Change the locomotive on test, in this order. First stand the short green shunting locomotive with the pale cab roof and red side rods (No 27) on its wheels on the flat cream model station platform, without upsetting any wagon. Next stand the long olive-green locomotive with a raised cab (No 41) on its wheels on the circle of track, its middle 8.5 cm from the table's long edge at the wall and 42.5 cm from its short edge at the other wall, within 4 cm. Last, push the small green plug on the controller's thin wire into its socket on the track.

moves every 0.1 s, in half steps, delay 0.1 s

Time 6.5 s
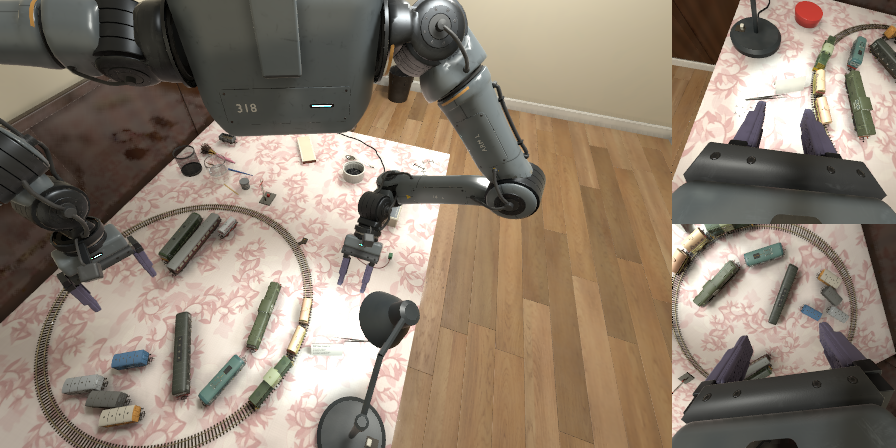C552 R396638317502599486434491426094e335538357 L510681340474567430406500535050e590610361

B501484505
B501490503
hold
hold
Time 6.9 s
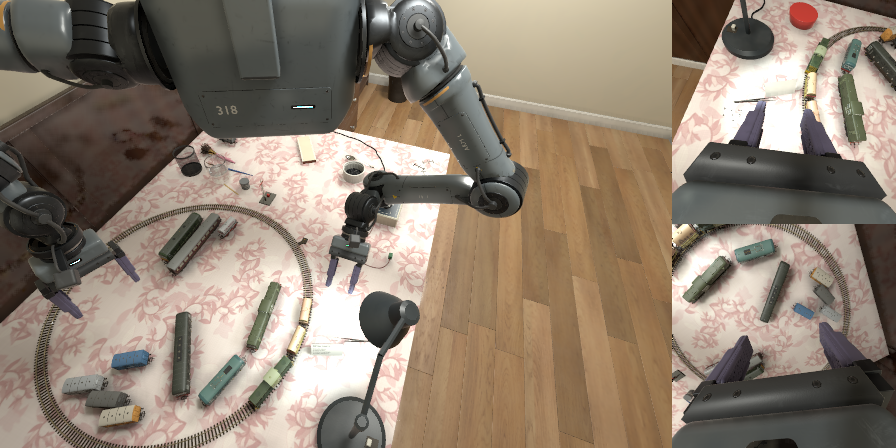C552 R390638315503599486435491425094e328538353 L503681340476567430406500533050e583610362

hold
hold
hold
R478510494500504500464 L498502499
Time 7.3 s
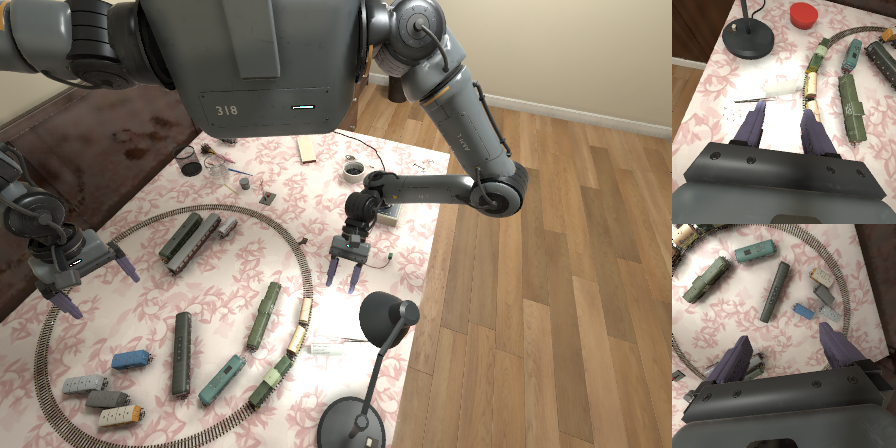C552 R390638315503599486435491425094e328538353 L503681340476567430406500533050e583610362

R453520488498508501500 L493504498e501504510
R442526485498512499500 L489504497e502506514
R438530484498516499500e485648591 L493504496e501506510
R440534485498520499500 L493506496e498506509
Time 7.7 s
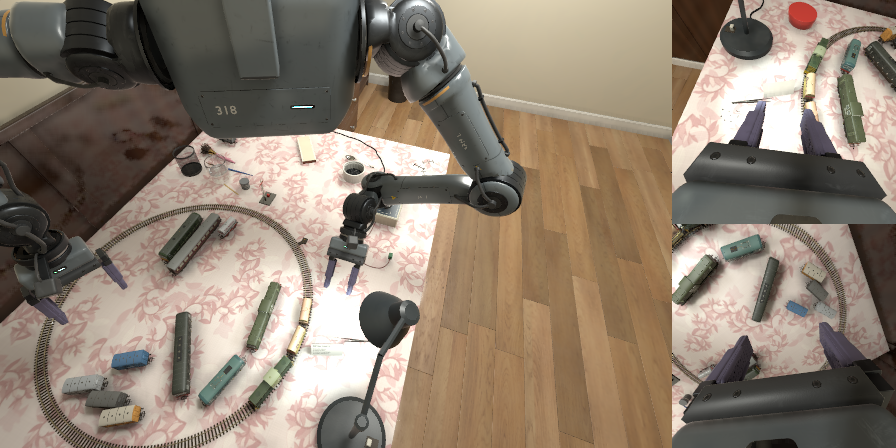C552 R381642312503599485431491428094e323554365 L502682339476567430406500533050e583611364

R444536486498528501500 L488508495e496508509
R462536483496534499500 L485508492e496508509
R487536483493534498500e503516503 L485508492e494510508
R512534484494530500500e500496477 L486508493e493510506
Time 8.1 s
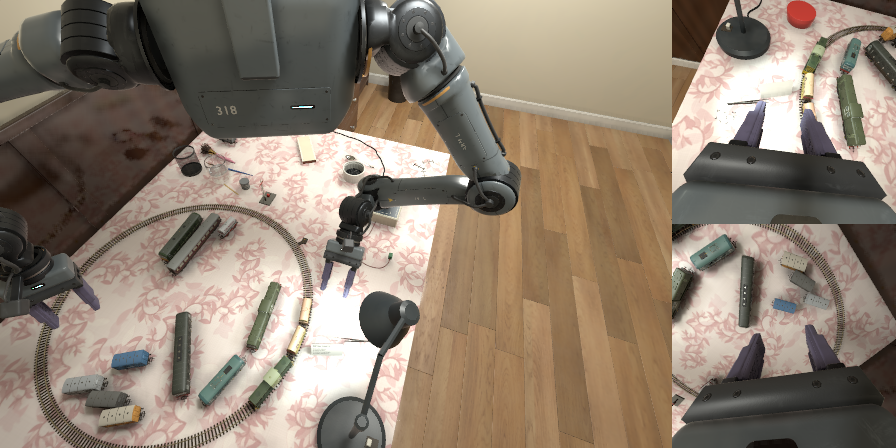C552 R370650308501598482418491444058e324572376 L499684338476567430406500533050e583613366

R528526488496526499500e503500464 L486506493e493508506
R535520491498522499500e514542475 L488504493e495506505
R542522493498518499500e524576483 L490506494e495506503
R556528491498520499500e536588474 L488508495e493508504
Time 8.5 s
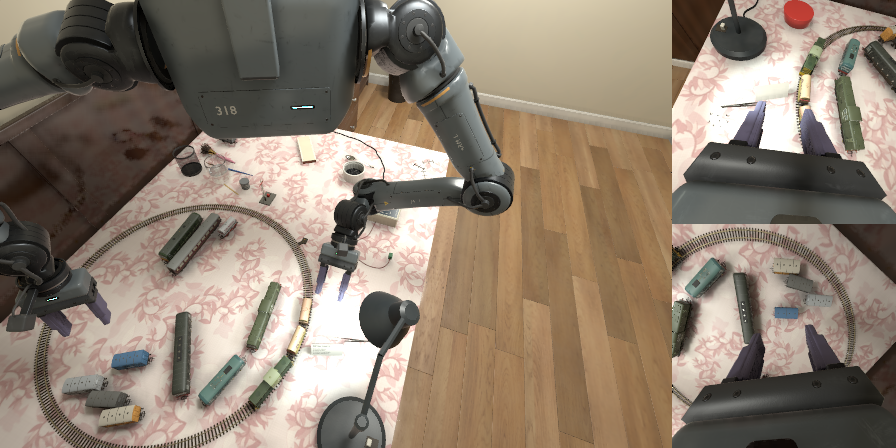C552 R375656306498598479408490463058e326576371 L496685336476567430406500533050e581615367

R572530489498524499500e540574450 L483510492e491510506
R581532486495526497500e538544427 L483510490e491510506
R581532486495526497500e535522416 L483510490e489510505
R580534489498526499500e543514407 L481510491e489510505
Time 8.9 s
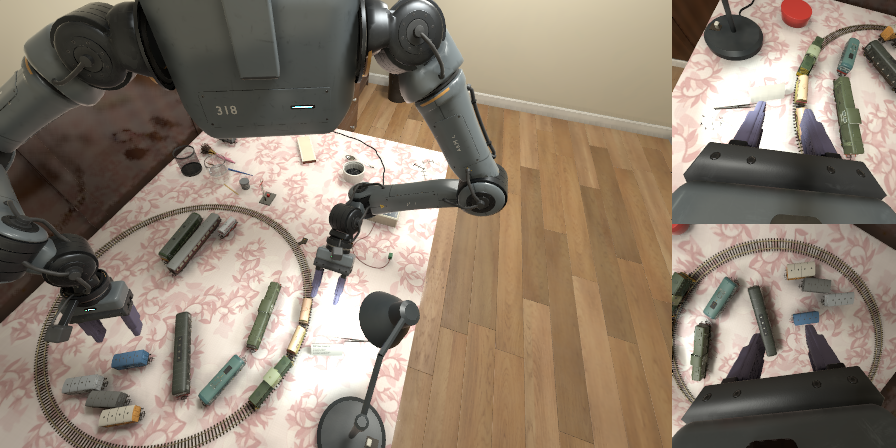C552 R390663303496597477402491480058e334591361 L493687334476567430406501533050e579617368

R586536489498528499500e554510400 L481510491e488512508
R590538488497530497500e567508395 L481510491e488512508
R592538488495530497500e578506396 L481512491
R590538488496530499500e587506402 L481510491
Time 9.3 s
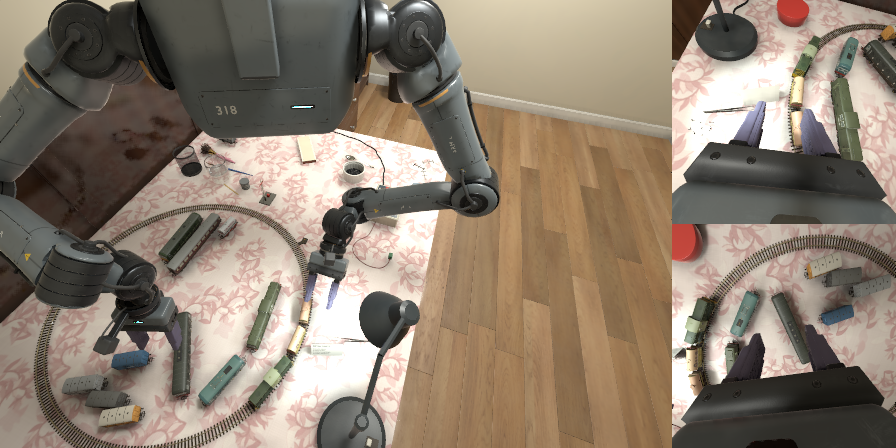C552 R409671300493597476400493502058e346594339 L489690332476567430406501533050e576620370

R590538488498530499500e597506414 L483508492
R592538490497530497500e602508427 L484508494
R592538490495530497500e609504435 L486510493
R592538490495530497500e614496440 L486508493
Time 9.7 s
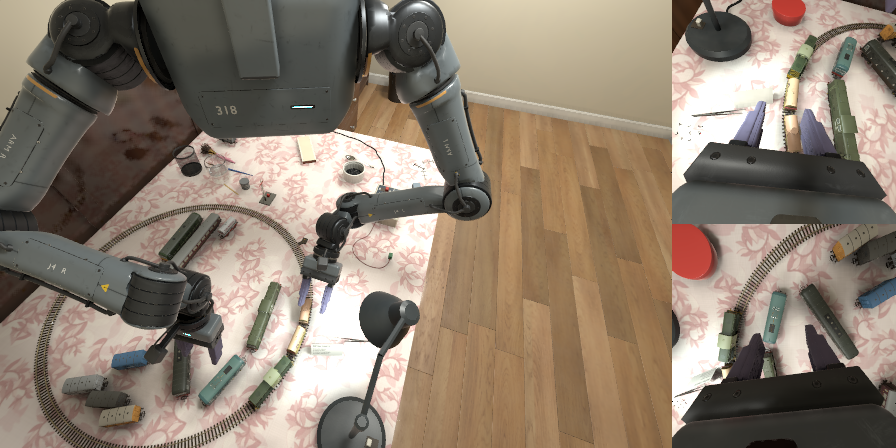C552 R430679297488596475403495525058e367595319 L485692330476567430406501533050e572622369

R592536488497530497500e619488449 L488506495
R590536488497530497500e620486459 L491506496
R588536489495528497500e620482470 L493504496
R578532491497526497500e611482482 L493502496
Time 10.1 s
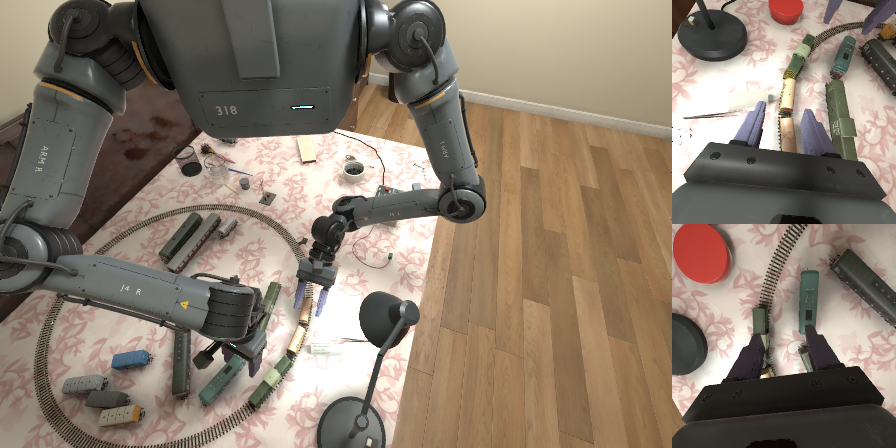C552 R450688295484595475412498547058e394593308 L482693329476567430406500533050e570623368

R560522492498520499500e583488494 L495502497
R538514494498512499500e552498500 L496502499
R518508499
L498500501
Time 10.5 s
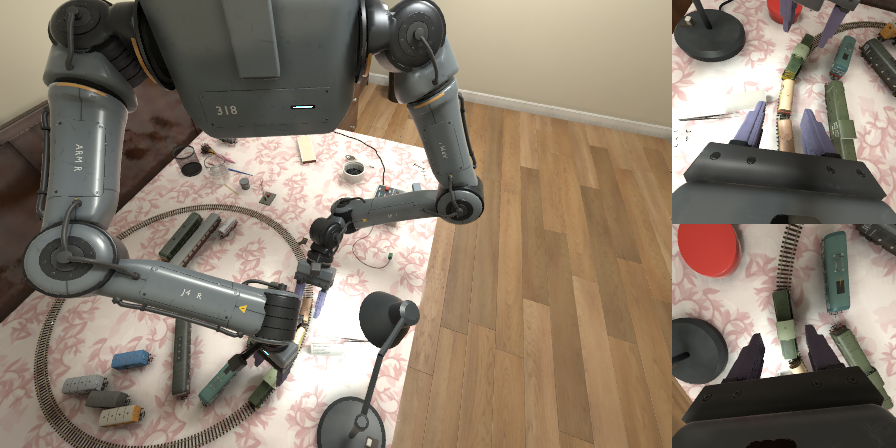C552 R464693293481595475420500560058e413591306 L481694328476567430406501533050e569623367

hold
hold
R495514497 L494514485500502500500
R490530492500502500500 L486528471
